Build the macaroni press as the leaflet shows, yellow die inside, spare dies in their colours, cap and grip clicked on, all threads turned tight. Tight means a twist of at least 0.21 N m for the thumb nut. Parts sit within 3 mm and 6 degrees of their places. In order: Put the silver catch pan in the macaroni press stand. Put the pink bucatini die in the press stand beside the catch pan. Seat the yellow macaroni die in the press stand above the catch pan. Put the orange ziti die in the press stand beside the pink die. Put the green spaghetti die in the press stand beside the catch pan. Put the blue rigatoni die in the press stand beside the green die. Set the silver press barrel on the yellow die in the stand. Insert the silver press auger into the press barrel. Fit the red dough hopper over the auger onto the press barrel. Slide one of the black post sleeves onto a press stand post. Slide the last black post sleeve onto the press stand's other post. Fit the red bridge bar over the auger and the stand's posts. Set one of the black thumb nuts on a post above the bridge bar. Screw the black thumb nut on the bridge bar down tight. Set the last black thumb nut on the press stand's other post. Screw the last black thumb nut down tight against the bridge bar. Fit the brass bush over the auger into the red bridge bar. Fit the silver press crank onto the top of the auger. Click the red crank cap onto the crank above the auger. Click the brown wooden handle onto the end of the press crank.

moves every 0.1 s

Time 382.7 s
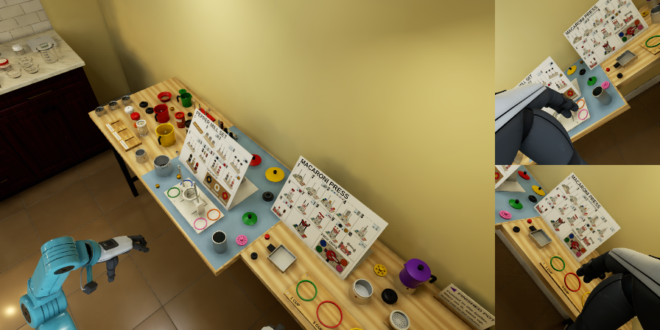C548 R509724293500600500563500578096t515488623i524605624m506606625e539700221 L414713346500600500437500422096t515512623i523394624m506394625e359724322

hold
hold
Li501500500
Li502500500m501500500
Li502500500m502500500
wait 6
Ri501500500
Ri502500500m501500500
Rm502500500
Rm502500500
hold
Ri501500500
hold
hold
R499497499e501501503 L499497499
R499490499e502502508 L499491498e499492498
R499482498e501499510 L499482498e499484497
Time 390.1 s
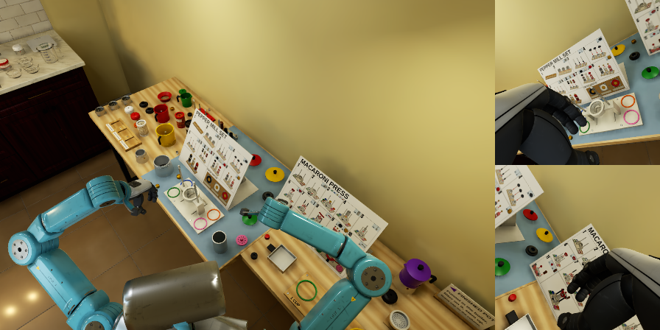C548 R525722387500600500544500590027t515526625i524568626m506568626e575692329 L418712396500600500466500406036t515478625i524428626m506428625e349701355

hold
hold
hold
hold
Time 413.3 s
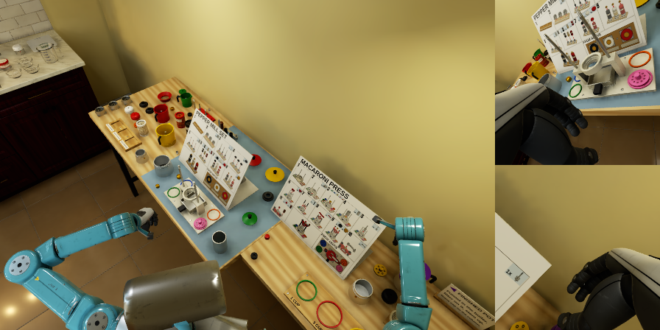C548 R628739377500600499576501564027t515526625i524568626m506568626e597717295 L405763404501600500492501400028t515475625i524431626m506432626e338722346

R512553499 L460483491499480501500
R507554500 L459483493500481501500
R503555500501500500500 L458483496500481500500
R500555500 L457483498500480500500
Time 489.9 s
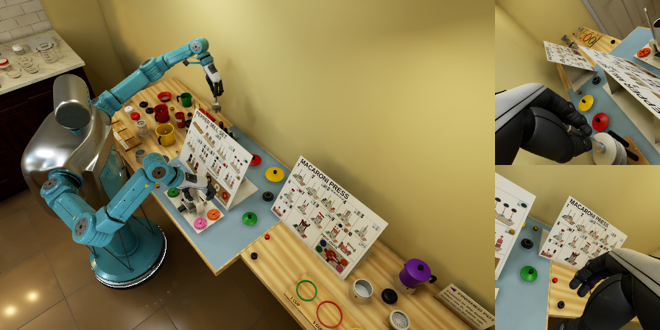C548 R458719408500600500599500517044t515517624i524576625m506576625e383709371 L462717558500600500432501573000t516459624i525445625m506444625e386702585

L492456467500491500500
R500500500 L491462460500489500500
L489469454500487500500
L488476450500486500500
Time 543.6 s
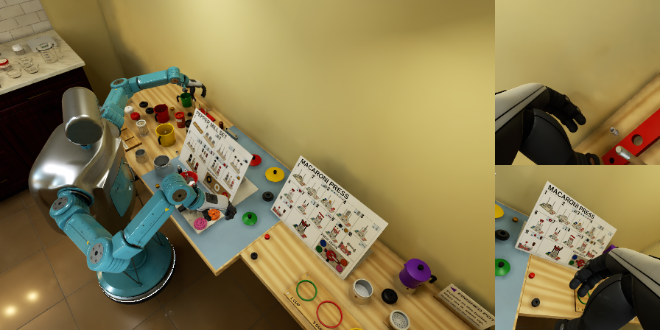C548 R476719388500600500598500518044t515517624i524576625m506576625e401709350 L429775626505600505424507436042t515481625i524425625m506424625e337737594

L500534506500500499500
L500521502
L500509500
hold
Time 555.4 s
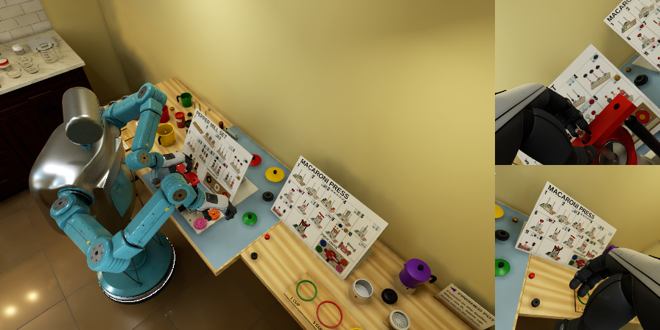C548 R476719388500600500598500518044t515517624i524576625m506576625e401709350 L436741456518597517425525438023t517472624i523435625m507433625e406685503

hold
Lt501492499m500501501
hold
L501500500
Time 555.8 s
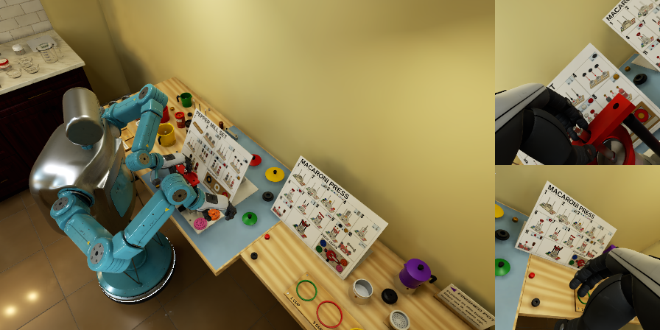C548 R476719388500600500598500517044t515517624i524576625m506576625e401710350 L435742456518597517425525438019t516470624i524434625m507439624e407685503

L501497500t501491498i499506499m500501500
L501491500
L501482500t501490498
L500475500i500507498m500501500
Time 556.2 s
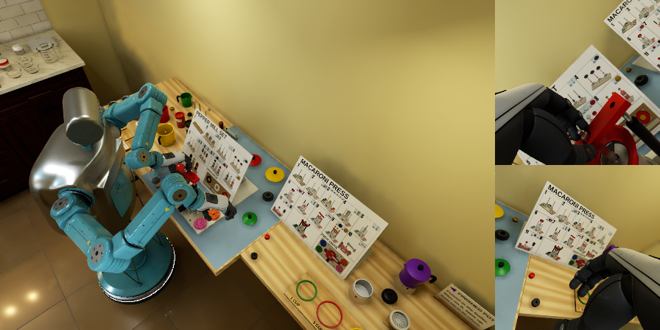C548 R476719388500600500598500518044t515517624i524576625m506576625e401710350 L436738456518597517425525438013t517466623i523437625m507440624e406684503

L500475500t499493498m500502500
L500480500t499496499i500502500
L500486500
Lt499504503i501500502m500502502
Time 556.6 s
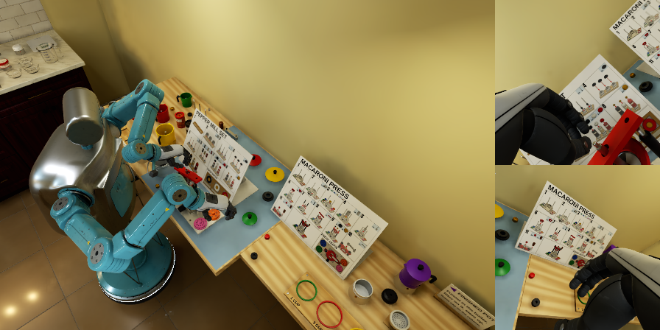C548 R476719388500600500598500518044t515517624i524576625m506576625e401710350 L436730456518597517425525438003t516459622i523441624m506442624e404681504

Lt499504503i501501501
Lt499502502i501503501m500503501
L500500500t500497501i500506500m500505500
Lt500495500i500506500m500506500
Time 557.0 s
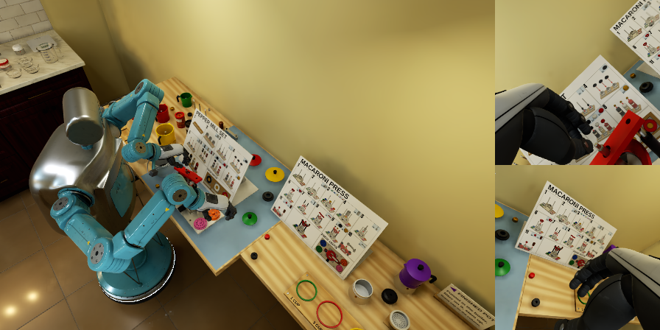C548 R476719388500600500598500518044t515517624i524576625m506576625e401710350 L436729456518597517425525438003t515462625i524443626m507445626e404681504

Lt500505500i500496500m500494500
Lt500512500i500489500m500487500
Lt500518500i500483500m500481500
Lt500519500i500482500m500481500
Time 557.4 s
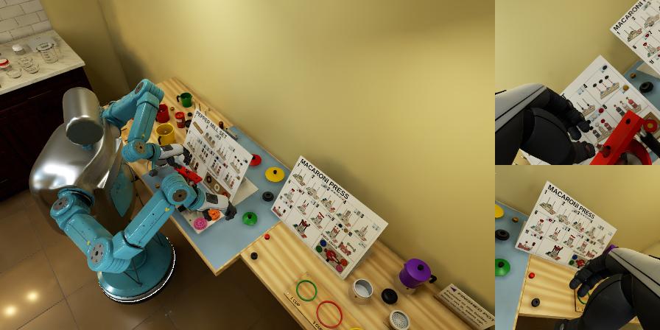C548 R476719388500600500598500518044t515517624i524576625m506576625e401710350 L436729456518597517425525438020t515470625i524436626m507435626e404681504

hold
hold
Lm500498500
hold
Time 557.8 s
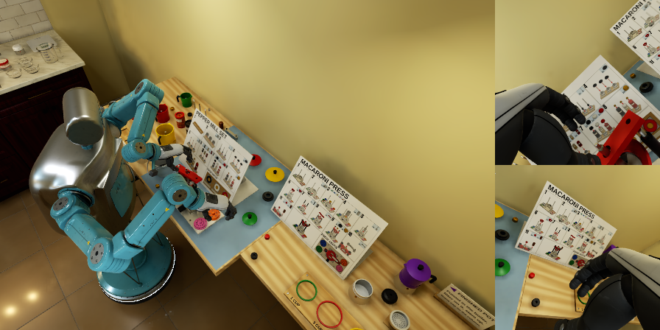C548 R476719388500600500598500518044t515517624i524576625m506576625e401710350 L436729456518597517425525438046t515483625i524423626m507422626e404681504

hold
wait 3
L500501500499500501500
L501502502496499502500
L502504504493498503500
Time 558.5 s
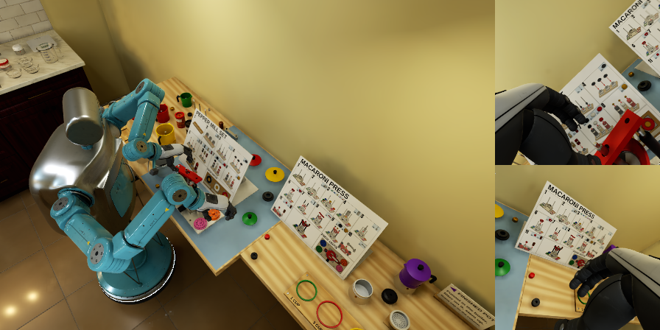C548 R476719388500600500598500518044t515517624i524576625m506576625e401710350 L436730456516598513425521437046t515484625i524423626m507422626e404681505

L504507505489498505500e503499518
L504509506486497507500e500495523
L504509507484496508500e498493526
L504510507483496508500e502500528
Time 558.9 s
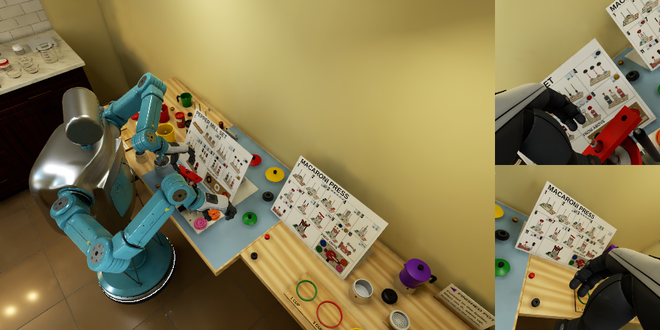C548 R476719388500600500598500518044t515517624i524576625m506576625e401710350 L437734458506600494427500431046t515484625i524423626m507422626e405680514

L504511507484496507500e506507527
L503513505487496506500
L502515501491497503500
L501516498495498501500t500494500i500506500m500505500
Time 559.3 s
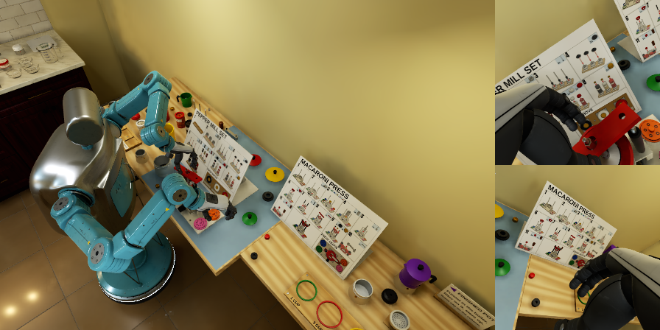C548 R476719388500600500598500518044t515517624i524576625m506576625e401710350 L438739459500597477431484429046t515483625i524423626m507423626e408683523

L501516497
L500514497t500494500i500506500m500506500
L500508498t500495500i500507500m500506500
Lt500495500i500507500m500506500
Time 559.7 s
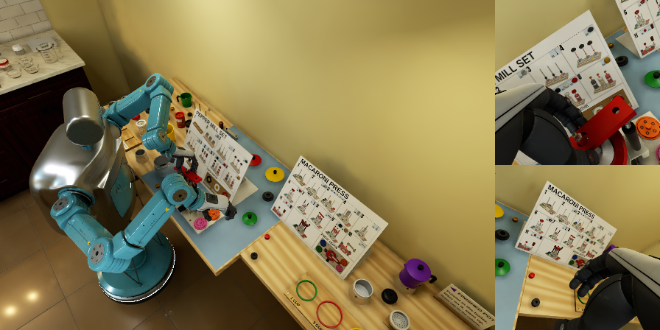C548 R476719388500600500598500517044t515517624i524576625m506576625e401710350 L438744458500597476432483429031t515476625i524431626m507430626e409686522

Lt500495500i500501500m500506500
Lt500499499i500502499m500501499
Lt500493498i499505498m500503498
Lt501487497i499509498m499505498
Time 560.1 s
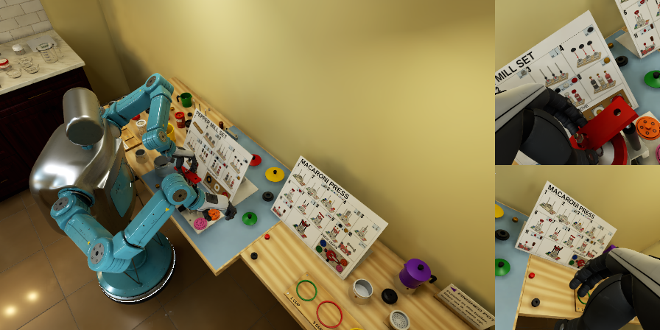C548 R476719388500600500598500518044t515517624i524576625m506576625e401710350 L438744458500597476432483429029t515476624i524433625m507432625e409686522

Lt501482496i499510498m499508498
hold
hold
L499499499503501498500m500507497
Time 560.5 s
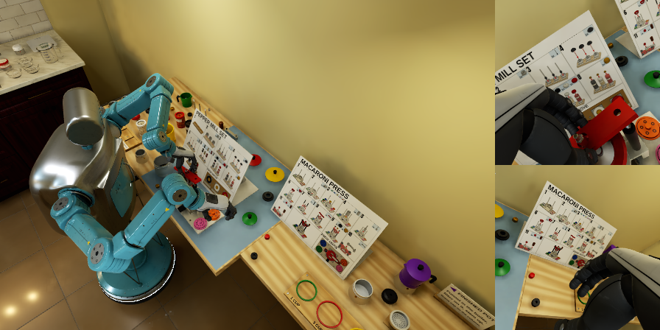C548 R476719388500600500598500518044t515517624i524576625m506576625e401710350 L438744458501597477432483429027t515475625i524433626m506433625e409686522

L498498498506502495500
L497497497508503494500
L497497497507504495500
L498497497507504497500
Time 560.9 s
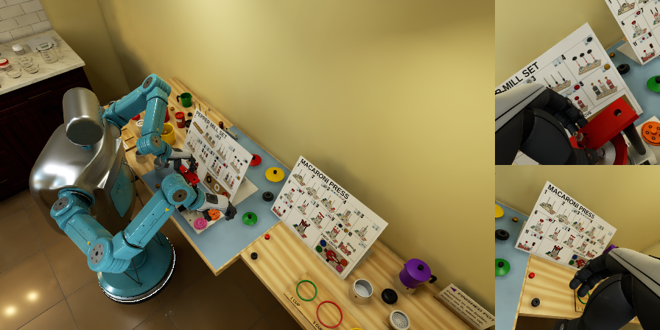C548 R476719388500600500598500517044t515517624i524576625m506576625e401710350 L437743457507599487427496431027t515475625i525434626m506433625e408684518

L499497498507503499500
L499497498506501501500
L500498499504501503500
L500498500503501503500
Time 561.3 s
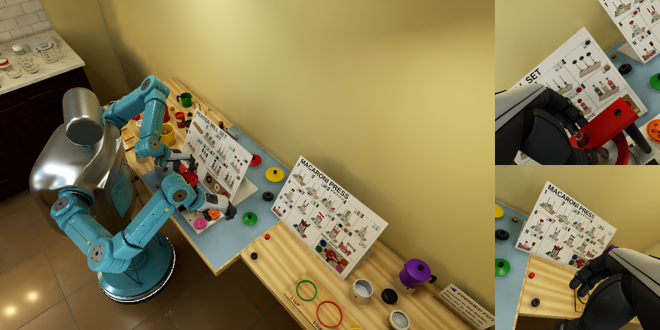C548 R476719388500600500598500517044t515517624i524576625m506576625e401710350 L437742457505600494426500433027t515475625i525434626m506433625e407683514

L501498500502500502500
hold
hold
hold
L500500499501500500500
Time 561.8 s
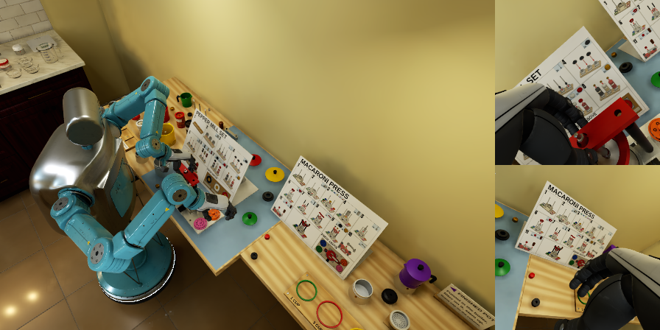C548 R476719388500600500598500518044t515517624i524576625m506576625e401710350 L437742457504600496426500433027t515475625i525434626m506433625e407683513

L500501498502499501500t503483496
L500502499503499502500
L500502500
L500503500501500501500e505507498
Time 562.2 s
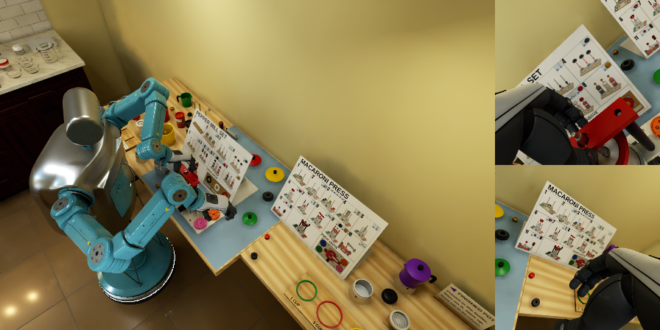C548 R476719388500600500598500517044t515517624i524576625m506576625e401710350 L437742456502600499427500432027t516475625i525434626m506433625e407684511

L500503499e507510500
hold
hold
hold
